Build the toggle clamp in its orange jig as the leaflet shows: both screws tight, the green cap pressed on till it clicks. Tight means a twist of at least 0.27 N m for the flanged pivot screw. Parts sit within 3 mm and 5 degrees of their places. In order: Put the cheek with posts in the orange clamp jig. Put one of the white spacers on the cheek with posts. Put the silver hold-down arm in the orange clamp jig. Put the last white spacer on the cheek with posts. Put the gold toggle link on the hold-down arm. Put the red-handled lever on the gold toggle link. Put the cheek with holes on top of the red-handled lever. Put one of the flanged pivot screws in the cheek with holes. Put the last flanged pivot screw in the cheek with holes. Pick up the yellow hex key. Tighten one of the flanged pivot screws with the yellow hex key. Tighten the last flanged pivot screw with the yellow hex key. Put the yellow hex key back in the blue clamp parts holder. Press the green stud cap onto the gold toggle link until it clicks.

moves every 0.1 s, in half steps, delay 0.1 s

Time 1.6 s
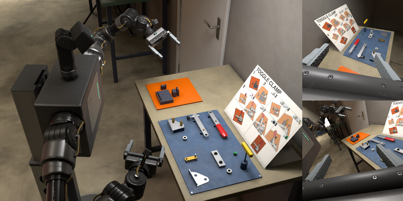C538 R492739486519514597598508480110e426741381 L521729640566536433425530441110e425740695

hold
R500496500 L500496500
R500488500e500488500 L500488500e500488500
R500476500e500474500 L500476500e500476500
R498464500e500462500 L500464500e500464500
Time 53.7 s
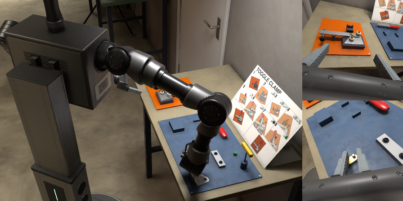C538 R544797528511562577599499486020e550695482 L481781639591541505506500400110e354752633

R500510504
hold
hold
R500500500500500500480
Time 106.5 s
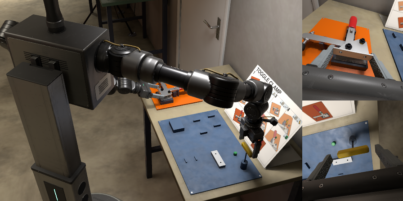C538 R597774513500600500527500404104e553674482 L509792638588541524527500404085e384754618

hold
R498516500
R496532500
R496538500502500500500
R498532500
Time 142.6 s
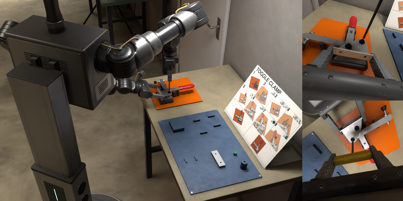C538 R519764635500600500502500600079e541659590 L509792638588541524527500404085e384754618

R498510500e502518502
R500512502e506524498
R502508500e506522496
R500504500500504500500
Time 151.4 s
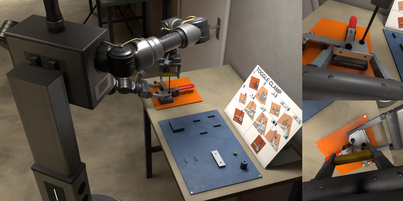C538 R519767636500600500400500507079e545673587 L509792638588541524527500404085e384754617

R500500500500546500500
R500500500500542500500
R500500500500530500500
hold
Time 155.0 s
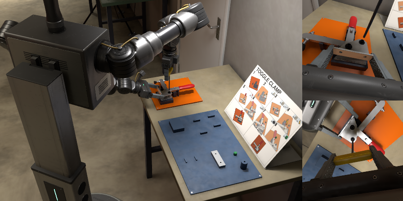C538 R519763635500600500528500596079e542659589 L509792638588541524526500404085e384754618

R487500509500464500500e496506506
R481500513500482500500e491510511
R479500513500484500500e489504513
R479498515500482500500
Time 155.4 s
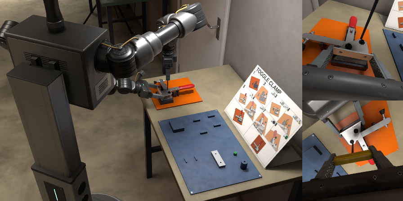C538 R516763637500600500500500600079e540661591 L509792638588541524526500404085e384754618

R479500513500482500500
R479498515500482500500
R479500513500484500500
R481500511500486500500
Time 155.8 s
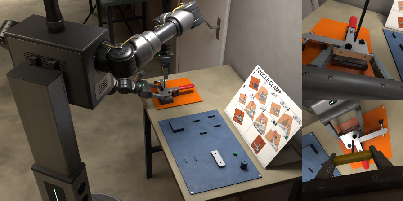C538 R512763640500600500487500599079e537660594 L509792638588541524526500404085e384754617

R485500509500488500500
hold
hold
R500498500
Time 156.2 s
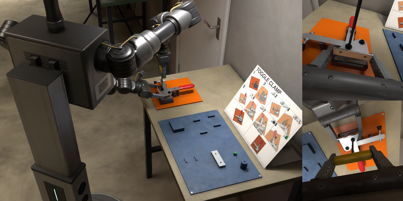C538 R510763641500600500480500598079e535660597 L509792638588541524526500404085e384754617

hold
R498500500
R498504500
R500510500502500500500
R500510502
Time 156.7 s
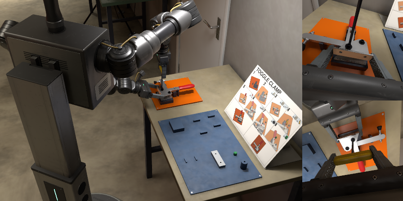C538 R509764641500600500480500598079e535660597 L509792638588541524526500404085e384754617

R500508500
R498504500500506500500
R498502500500518500500
R498500502500554502500
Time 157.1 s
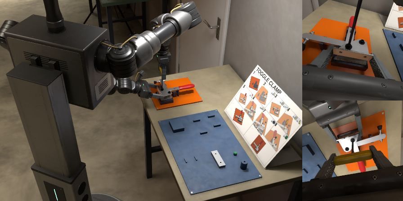C538 R510765641501600500483500599079e535662597 L509792638588541524526500404085e384754617

R500500500500590502500
R498500500502610502500
R498500500502614502500
R498500502500614502500
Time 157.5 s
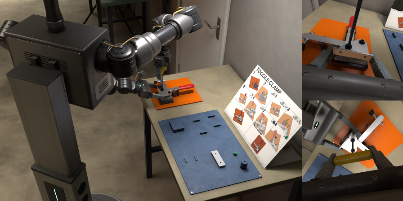C538 R510765641500600500547500588079e537665596 L509792638588541524526500404085e384754617

R498500502500612502500
R498500502500614500500e506518496
R498500500502612500500
R498500500502614500500e504512496 Le498500500
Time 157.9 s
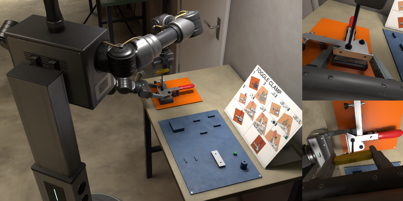C538 R509765642500600500597500525079e538670595 L509792638588541524526500404085e384754617

R500500502500612502500e502500500
R500500502500614502500
R498500502500614500500e500498502
R498500500502612500500
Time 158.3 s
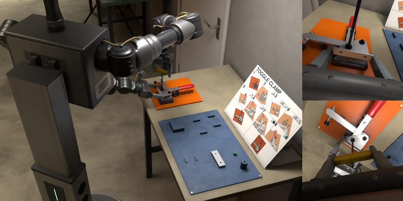C538 R509765642500600500584500446079e538672594 L509792638588541524526500404085e384753617

R500500500502612500500e500502500 Le500504500
R500500502500614500500e498498502
R500500502500614502500e498500502 Le500500498
R500500500500614500500e500498500
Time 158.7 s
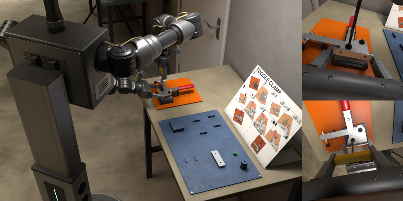C538 R509766642500600500518500402079e538672594 L509792638588541524527500404085e384754617

R500500500502614500500e500500500 Le500504500
R500500500500614500500e498496500
R500500500500614500500e500498502
R500500500500612500500e502504500
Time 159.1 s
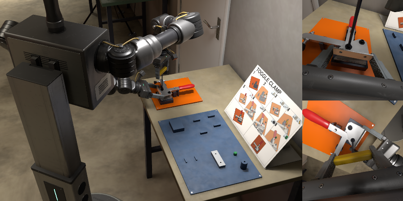C538 R510766642500600500439500421079e538672594 L509792638588541524527500404085e384754617

R500500500500612500500e500498502
R500500500500614502500
R500500500500614500500e500502500
R498500500500612500500e500498502
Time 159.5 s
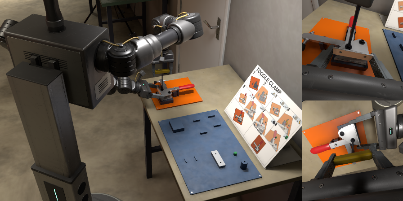C538 R510766642500600500400500491079e538672594 L509792638588541524526500404085e384753617

R498500500500604500500
R498500500500568500500
R500500500502526502500
hold
